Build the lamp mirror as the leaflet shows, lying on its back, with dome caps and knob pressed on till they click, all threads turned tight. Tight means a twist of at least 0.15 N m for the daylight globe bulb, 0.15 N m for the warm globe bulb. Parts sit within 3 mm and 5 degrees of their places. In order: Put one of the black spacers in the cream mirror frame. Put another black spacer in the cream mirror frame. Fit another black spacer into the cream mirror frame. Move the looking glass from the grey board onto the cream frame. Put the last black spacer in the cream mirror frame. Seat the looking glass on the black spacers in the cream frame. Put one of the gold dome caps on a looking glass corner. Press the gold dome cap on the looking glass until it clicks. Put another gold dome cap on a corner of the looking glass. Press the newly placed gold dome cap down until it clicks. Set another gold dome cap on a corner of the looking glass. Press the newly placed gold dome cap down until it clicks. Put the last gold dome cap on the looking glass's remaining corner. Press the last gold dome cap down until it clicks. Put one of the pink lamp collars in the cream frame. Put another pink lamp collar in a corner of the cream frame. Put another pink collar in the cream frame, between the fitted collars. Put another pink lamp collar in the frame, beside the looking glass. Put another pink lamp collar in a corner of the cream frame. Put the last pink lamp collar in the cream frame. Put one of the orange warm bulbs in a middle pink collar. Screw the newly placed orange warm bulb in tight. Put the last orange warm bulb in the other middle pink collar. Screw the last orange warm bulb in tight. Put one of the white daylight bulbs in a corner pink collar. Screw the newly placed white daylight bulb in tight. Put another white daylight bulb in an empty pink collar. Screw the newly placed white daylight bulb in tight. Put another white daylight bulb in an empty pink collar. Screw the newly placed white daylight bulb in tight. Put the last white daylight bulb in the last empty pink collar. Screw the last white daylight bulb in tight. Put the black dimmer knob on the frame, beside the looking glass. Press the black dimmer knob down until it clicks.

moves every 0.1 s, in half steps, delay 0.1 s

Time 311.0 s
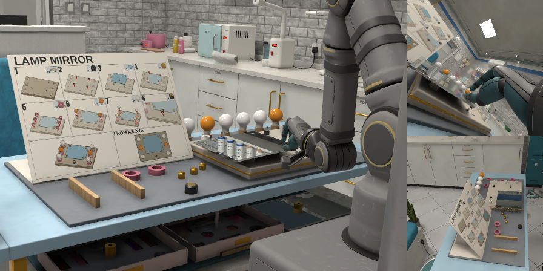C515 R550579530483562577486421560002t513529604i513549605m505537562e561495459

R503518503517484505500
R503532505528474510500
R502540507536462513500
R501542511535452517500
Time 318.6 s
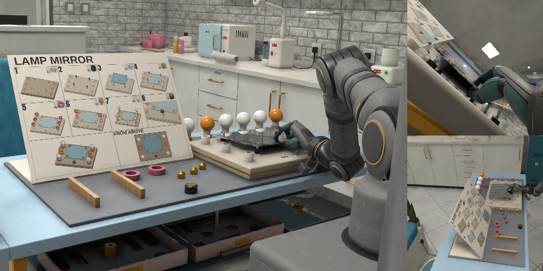C515 R554589576447544572476410537000t514533604i516548606m505538553e567533487

R514496481498500499500t499499499i499501499
R526498468t500497499i499502499
R533498458t499495500i499504499m500499504
R539496453t499495500i499503500m500500504
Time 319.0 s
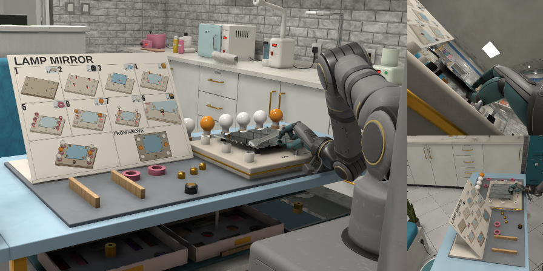C515 R556589573447545572475411538002t513529604i513550605m505538553e567531487

R536494454t500496501m500500504
R533480460497500497500t500497501m500500502
R529464465493500494500t500500501m500498504
R523448471491500489500t500501500
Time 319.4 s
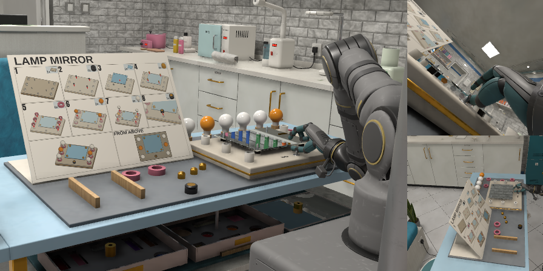C515 R562587566447546571475411539009t512524605i513553605m505537558e569528486

R520440475487500488500m500499503
R514442481489500488500t500502499m500500502
R510452486490500491500t500501500
R506470493m500501501
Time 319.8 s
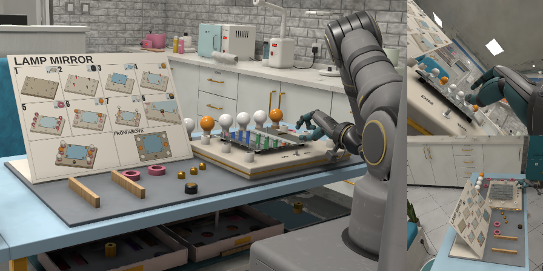C515 R565578562451554569469416544006t513526604i513553605m505536561e568517481

Rm500501501
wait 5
R499500502
hold
hold
